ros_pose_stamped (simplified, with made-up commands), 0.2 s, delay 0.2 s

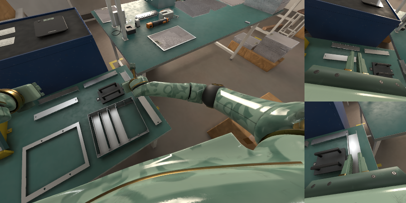R 594 -20 78, 77 19 -61, 24 -97 0, 17. L 525 335 230, 81 13 -58, 16 -99 0, 9. Base. Head -17 59. Camera 148 -20 565, 49 -15 -86, -30 -95 0
right_pose: {position: {x: 0.5937, y: -0.0196, z: 0.0781}, orientation: {x: -0.890, y: -0.110, z: -0.439, w: 0.053}}
right_gripper: {position: 0.0165}
left_pose: {position: {x: 0.5254, y: 0.3346, z: 0.2298}, orientation: {x: -0.885, y: -0.074, z: -0.458, w: 0.036}}
left_gripper: {position: 0.0091}
base: {forward: 0.0000, left: 0.0000, turn_left: 0.000}
head: {pan: -0.302, tilt: 1.029}

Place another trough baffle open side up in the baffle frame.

right_pose: {position: {x: 0.4956, y: -0.0109, z: 0.0776}, orientation: {x: -0.896, y: -0.096, z: -0.431, w: 0.046}}
right_gripper: {position: 0.0199}
left_pose: {position: {x: 0.5253, y: 0.3345, z: 0.2299}, orientation: {x: -0.885, y: -0.074, z: -0.458, w: 0.036}}
left_gripper: {position: 0.0095}
base: {forward: 0.0000, left: 0.0001, turn_left: 0.000}
